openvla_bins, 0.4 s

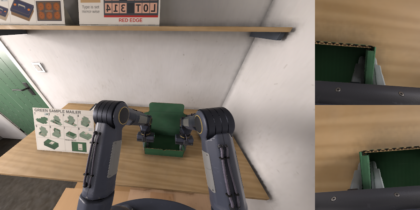R 169 316 718, -3 94 35, -100 -6 6, 10. L -80 302 735, -3 93 35, -100 -5 7, 9. Base. Camera 1557, 0 -79 -61

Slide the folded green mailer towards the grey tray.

128 129 129 128 128 128 71 128 129 129 128 128 128 69 128 128 128
